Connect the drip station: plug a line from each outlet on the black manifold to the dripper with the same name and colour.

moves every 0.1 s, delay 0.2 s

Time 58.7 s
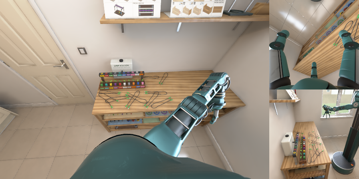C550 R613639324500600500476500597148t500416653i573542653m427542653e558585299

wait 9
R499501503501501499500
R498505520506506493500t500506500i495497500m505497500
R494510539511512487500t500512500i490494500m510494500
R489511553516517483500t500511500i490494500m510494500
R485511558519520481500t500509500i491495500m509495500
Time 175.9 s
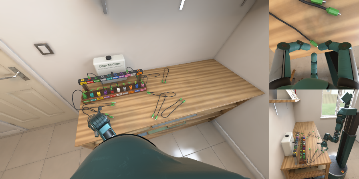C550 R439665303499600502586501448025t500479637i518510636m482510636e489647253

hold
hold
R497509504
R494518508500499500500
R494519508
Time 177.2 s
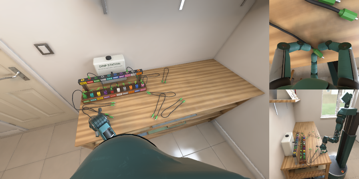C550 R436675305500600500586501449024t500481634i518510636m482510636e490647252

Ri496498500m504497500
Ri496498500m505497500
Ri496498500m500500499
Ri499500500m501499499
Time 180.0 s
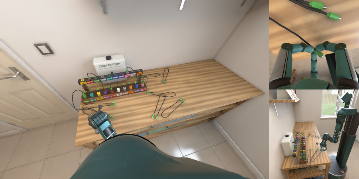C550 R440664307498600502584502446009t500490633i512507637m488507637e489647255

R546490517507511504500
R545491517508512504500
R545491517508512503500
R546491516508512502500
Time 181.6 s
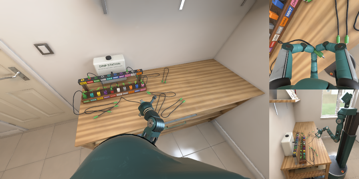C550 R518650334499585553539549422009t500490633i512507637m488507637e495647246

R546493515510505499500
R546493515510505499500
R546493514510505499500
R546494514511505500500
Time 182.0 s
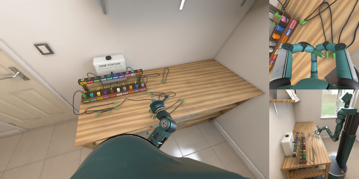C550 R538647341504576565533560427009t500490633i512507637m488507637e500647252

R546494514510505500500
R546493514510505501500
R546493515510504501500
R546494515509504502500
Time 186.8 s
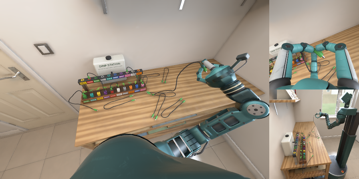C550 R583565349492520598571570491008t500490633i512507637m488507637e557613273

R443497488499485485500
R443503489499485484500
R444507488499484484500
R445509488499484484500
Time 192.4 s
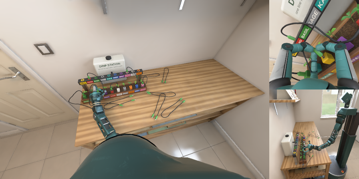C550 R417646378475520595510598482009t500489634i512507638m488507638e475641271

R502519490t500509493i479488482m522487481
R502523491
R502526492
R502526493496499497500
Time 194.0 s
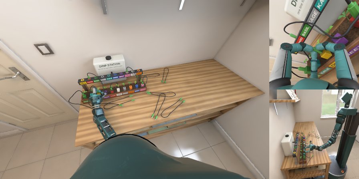C550 R418647374475517595509598485010t500487634i512507641m489507641e476643268

hold
R501514497
R501507499
R501503500
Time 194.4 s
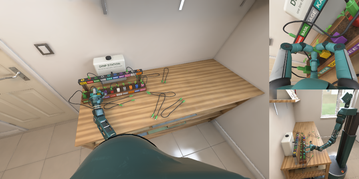C550 R418648374475517595509598485010t500487634i512507641m488507641e476643268

R501500500i478487479
R501499500t500506497i484491484m516491484
Rt500498501i496497492m504498492
Rt500492503i504502495m495503495
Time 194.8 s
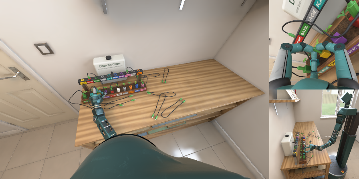C550 R419647374475520595511598482010t500488633i512507641m488507641e477643267

Rt500490504i505503496m494503496
Rt500489505i505503498m495503497
Rt500491504i503502500
Rt500492504m499501501
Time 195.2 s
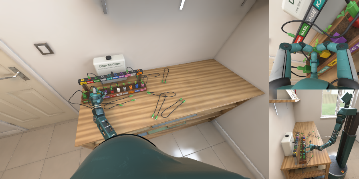C550 R419648374475521595511598481017t500485634i515509636m485509636e478643266

Rm500500501
R500496498
R501493494t500494504
R503490488t500495504
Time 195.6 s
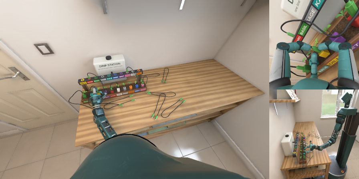C550 R419648373475521594511597481025t500480635i518510636m482511636e478643266

R505489482t500501501
R507487475t500504498
R508485472t500505497
R507485472
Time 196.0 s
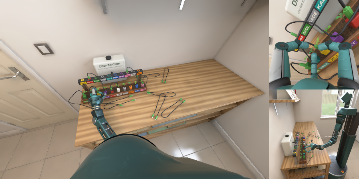C550 R420644368475521595511598481028t500475639i518510636m482510636e481645262

R506486475
R504492485
hold
hold
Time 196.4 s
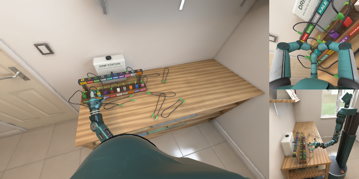C550 R423638357475521594511598481025t500479636i518510636m482510636e487647254

R500500501
R502500498500499499500
R512503483498491493500
R523507469495484486500
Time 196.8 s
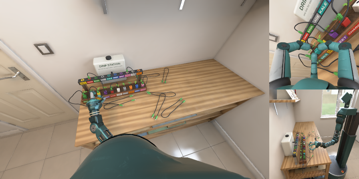C550 R423637356475521595511598481025t500479636i518510636m482510636e488647253

R528511472493485483500
R522510485494490487500
R510505496497495493500
hold
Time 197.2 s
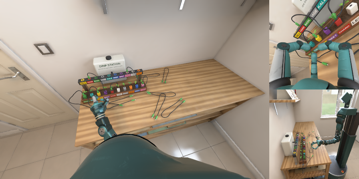C550 R431640347464532588531593479025t500479636i518510636m482510636e498647242

hold
hold
hold
hold
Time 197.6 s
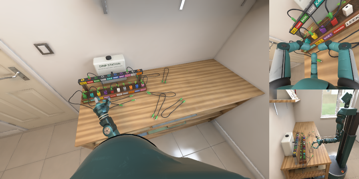C551 R434642345462536585537590478025t500479636i518510636m482510636e500647239

R504502500499498498500
R511507500497497494500
R515509500496497493500
R515508500495497493500
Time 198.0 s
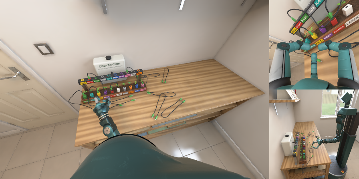C550 R434642345462537585538590478025t500479636i518510636m482510636e500647239

R515508500495497493500
R514509500496497493500
R519512500494494489500
R527515500488490482500
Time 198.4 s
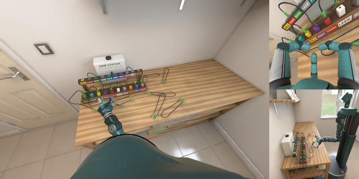C550 R440646345462546580548584474025t500479636i518510636m482510636e500647237

R533518501484487476500
R534520502480486474500
R532520503477487474500
R529520505475488476500
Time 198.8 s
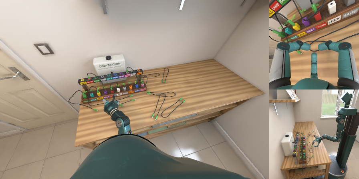C550 R451652345466566567570565471025t500479636i518510636m482510636e496647240

R525518507474489478500
R520516510473490481500
R514513512475492485500
R507508512480494490500
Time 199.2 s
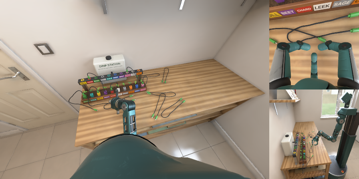C550 R464662346485593534592526471025t500479636i518510636m482510636e493645264

R501504510486496494500
R498503509491497497500
R498502507495498498500
hold
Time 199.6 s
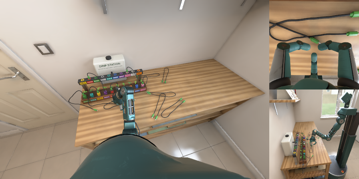C551 R468666350498600505597503475025t500479636i518510636m482510636e491638284

R499500501
R499500500500500500500
R500500500
hold
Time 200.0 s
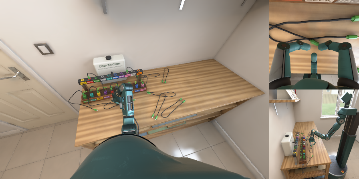C550 R468666352500600500597500477025t500479636i518510636m482510636e491636288

R498504501
R492513503
R489519503
R491518502
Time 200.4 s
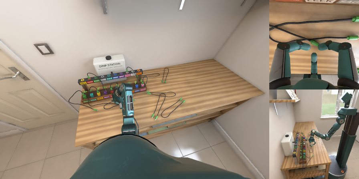C550 R467668352500600500597500477025t500479636i518510636m482510636e490636288

R495513502
R499510501
R500508500
Rt500499502
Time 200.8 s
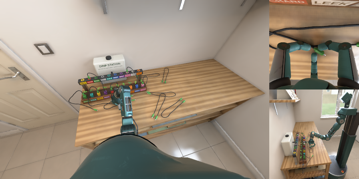C550 R464674354500600500597500477024t500481635i518510636m482510636e489637288

R501506499
Rt500498503i499500501
Rt500498504
Ri499500502
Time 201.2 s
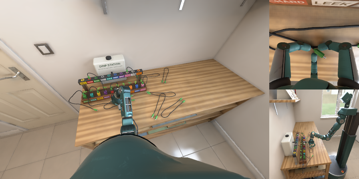C550 R463675354500600501597500477024t500481634i518510635m482510636e489637288

Rt500498505
Rt500497505
R501506499
R503506498
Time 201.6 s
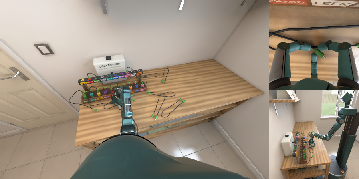C550 R463675354500600501597501477024t500481635i518510636m482510636e489637288

R504506498t500496504
Rt500496504i500500501
R503507498t500498502i496498501m504498500
Rt500499501i496497500
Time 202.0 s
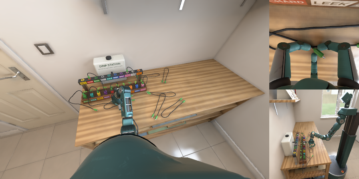C550 R464674354499600501597501477024t500480636i517510636m482510636e490637287

Ri495497500m504497500
Rt500499501i500500499m504497500
Ri501500500m504497500
Rt500499501i499500500m501500500
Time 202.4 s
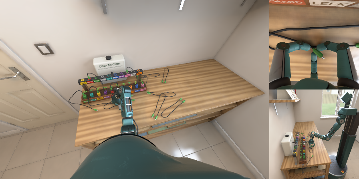C550 R464674354500600501597501477020t500479636i515509636m486508637e489637287

Rt500502500i495497498m503498497
Rt500506497i490494494m509495492
Rt500511495i484491490m514492488
Rt500511494i484491489m515492488
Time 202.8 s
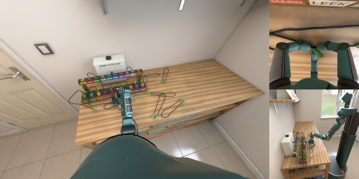C550 R464675354500600501597500477018t500480635i515509635m488507636e490637287

Rt500510495i484491490
Rt500510495i484491490
Rm514492490
Ri483490490
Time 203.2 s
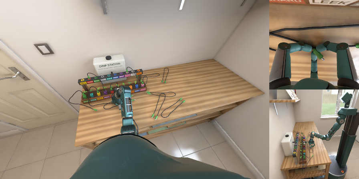C550 R464675354500600501597500477012t500484633i513508634m490506634e490637287

Rm515492489
Rt500509495i483490489
hold
Rm515491489
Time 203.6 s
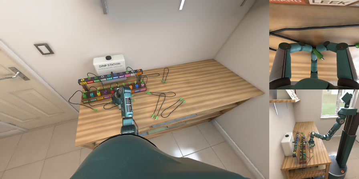C550 R464675354500600501597500477012t500485634i513508634m490506634e490637287

hold
hold
Ri482490489
hold
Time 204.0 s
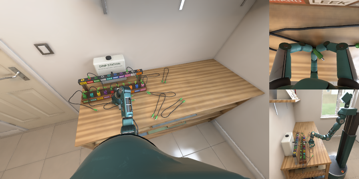C550 R464675354500600501597500477011t500485634i513508634m490506635e490637287

hold
Rt500509494m516491488
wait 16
Rt500509495
hold
hold
hold
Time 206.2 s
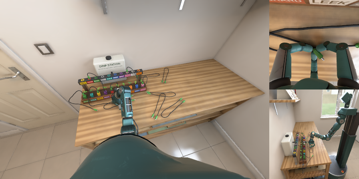C550 R464675354500600501597500477011t500486634i513508635m490506635e489637287

hold
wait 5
R501503498
R501500498
R501495498i481489487
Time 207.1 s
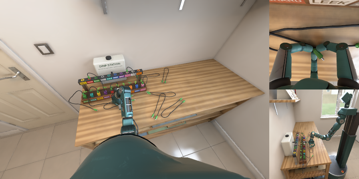C550 R464675354500600501597500477010t500487634i513508635m490506635e489637287

R501488499t500508494m517490487
R500483500t500508494
R500479500
R500482500t500507495i480489486
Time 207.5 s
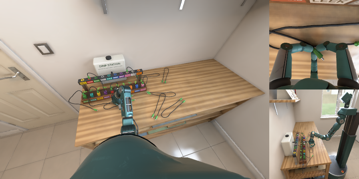C550 R465672353500600500597500477009t500488634i513508636m490506635e490637287

R500490501m517490486
R500497500
hold
hold
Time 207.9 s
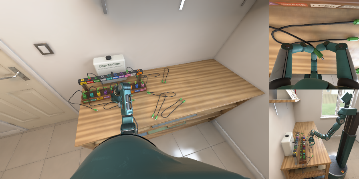C550 R465666353500600500597500477008t500489633i514508637m491505636e489635290

R500509500
R499518501
R499522501
R499519501
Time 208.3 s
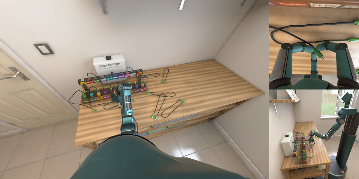C550 R465668353500600500597500477008t500489633i514508637m491505636e489636289

R500512500t500503498i485491490m512493491
R500505499t500496501i495497496m501500497
Rt500491503i503502499m493504500
Rt500490504i504502500m492505500
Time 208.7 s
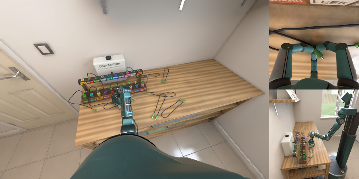C550 R464674353500600500597500477009t500489633i514508637m490506636e489637287

Rt500491504i504502500m492504500
Rt500493503i504502501
Rt500494503m499501500
R500500501t500492503i505503500m499501500
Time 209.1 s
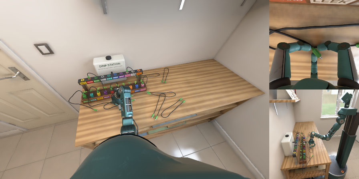C550 R464674353500600500597500477023t500481635i517510636m482510636e489637287

R499497501t500491503i507504501m497501501
R499494501i505503500m498501500
R500493500t500493500i505503500m494504500
R500493500t500501499i501500500m497502500
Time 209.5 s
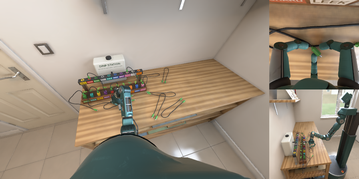C550 R464674353500600500597500477035t500472638i522513637m480512636e489637287

R500494500t500497499i504503501m493504501
R500494500t500498500
R500495500t500493506i509505509m491505509
R500495500t500489514i512507515m488507515
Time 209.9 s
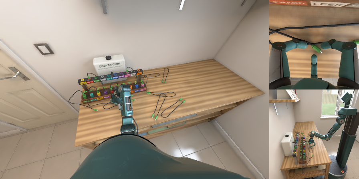C550 R464671353500600500597500477044t500469637i526515637m474515637e489636288

Rt500488513i511506513m489506513
R500497500
R500493500
R500488500
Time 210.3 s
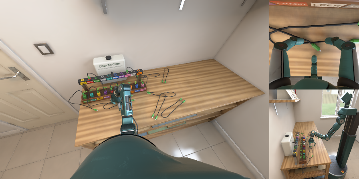C550 R464669353500600500597500477073t500456651i539523651m461523651e489636289

R500481500t500499500
R500478500
R500485500
hold
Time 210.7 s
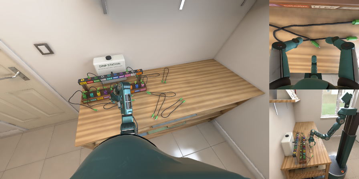C550 R464663353500600500597500477076t500454652i540523652m460523652e489635290

hold
hold
R501503493502507501500t500505495i495497495m505497495
R502506486504513501500t500510490i490494488m510494488
R502509487503514501500t500512486i489494485m511494485
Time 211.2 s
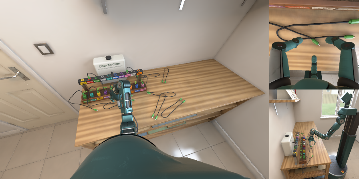C550 R464661353500600500597500477076t500454652i540523652m460523652e489634292

R501509493500511500500t500512489i490494489m510494489
R500510498498506499500t500509494i491495495m509495495
R500510500496503499500i491495499m509495499
R500506501i495497500m505497500
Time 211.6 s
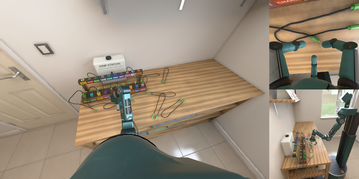C550 R465664349499600503592502460047t500467639i527516638m473516638e489639284

Rt500502500i495497500m505497500
Rt500505500
Rt500502499i499500499m501500499
Rt500505498i495497497m505497497
